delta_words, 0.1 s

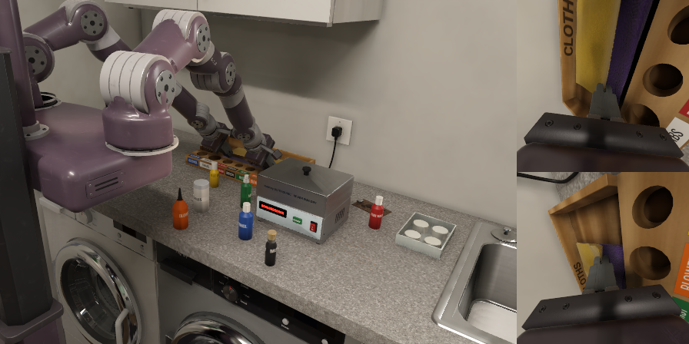R 66 538 1307, 40 73 55, -42 68 -60, 2. L -83 540 1407, 38 74 55, -43 67 -60, 2. Base. Camera 579, 2 40 92, 100 -5 0

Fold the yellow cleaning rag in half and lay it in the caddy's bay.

R left 4 up 1 near 5 tipaway 0 close 2 L left 4 up 2 near 5 tipaway 0 close 2 B500500500
